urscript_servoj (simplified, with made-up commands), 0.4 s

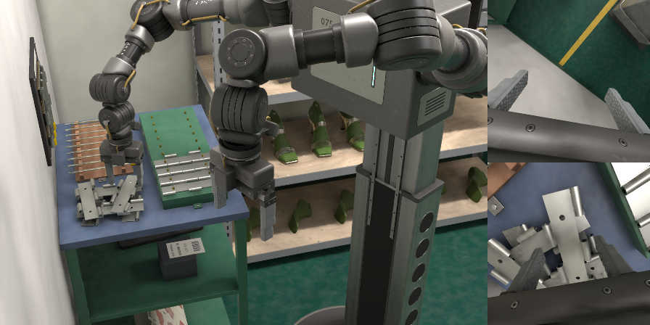R joints 67 64 -102 86 -58 -7 68, 429 -525 57, 0 0 -100, -67 74 0, 72. L joints 121 14 -123 79 -72 35 151, 600 185 415, 0 0 -100, 0 100 0, 110. Torso joints 882. Base. Camera 1184 882 1105, -54 -64 -54, -75 66 -2
right: servoj([1.1767, 1.1216, -1.7715, 1.4943, -1.0043, -0.1262, 1.1896])
right: rq_move(89)
left: servoj([2.1195, 0.2428, -2.1519, 1.3744, -1.2536, 0.6039, 2.6420])
left: rq_move(0)
set_torso([0.882])
set_base([0.000, 0.000, 0.0000])

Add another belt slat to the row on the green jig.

right: servoj([1.1395, 1.1007, -1.7749, 1.4556, -0.9622, -0.1259, 1.1723])
left: servoj([2.1198, 0.2436, -2.1514, 1.3759, -1.2536, 0.6033, 2.6427])
set_base([0.000, 0.000, -0.0003])
